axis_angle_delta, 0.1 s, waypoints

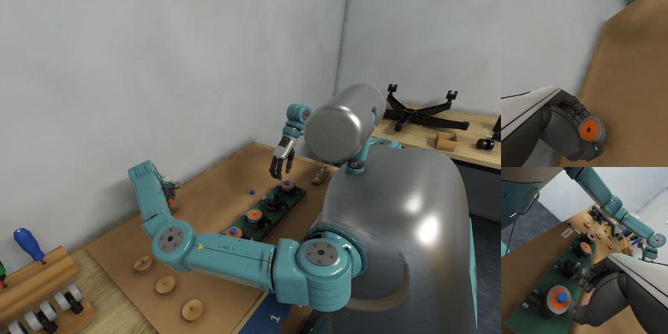R 456 -148 117, 0 0 -100, 13 99 0, 36, tips 15 21 124, 21 72 126, 4 72 126. L 762 146 45, 0 0 -100, -67 74 0, 44, tips 15 -16 125, 21 -75 126, 4 -75 125. Base. Camera 79 534 630, 52 -67 -53, -81 -59 -4

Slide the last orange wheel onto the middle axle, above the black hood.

right position: 3.5 0.0 0.5; rotation: 0.00 0.00 -1.00 8.5; thumb: 0.0 -0.1 0.0; index: 0.0 0.0 0.0; middle: 0.0 0.0 0.0
left position: -3.2 -2.0 2.8; gripper: 3.0; thumb: 0.0 -1.0 -0.1; index: 0.0 0.8 -0.1; middle: 0.0 0.5 -0.1
base: 0.0 0.0 0.0
